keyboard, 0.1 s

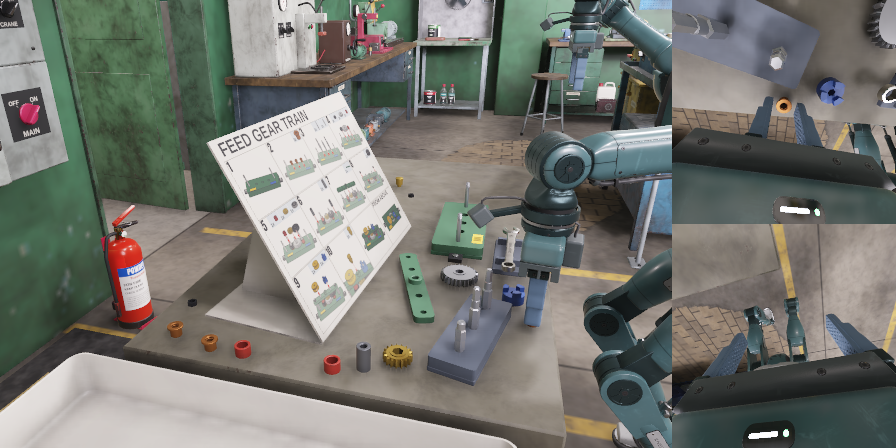R 586 190 1317, 0 100 0, 31 0 95, 110. L 262 389 608, 0 100 0, 42 0 91, 31. Base. Camera 1274, -1 39 92, 100 2 0

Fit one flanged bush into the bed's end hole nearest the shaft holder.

L> x31
